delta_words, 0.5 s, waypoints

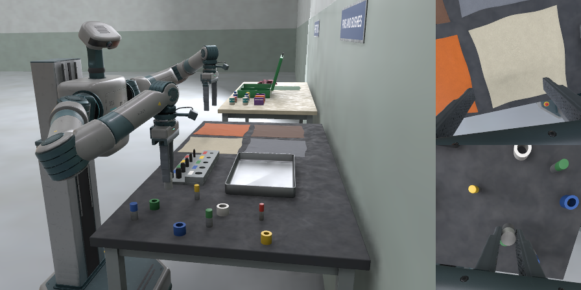R -161 422 1125, 0 100 0, -17 0 -99, 25. L -41 344 1912, 0 100 1, -26 0 -96, 128. Base. Camera 534, 0 28 96, 100 1 0

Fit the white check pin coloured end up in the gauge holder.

R right 70 up 1 away 207 tipaway 0 close 25 L away 1 tipaway 0 B500500500
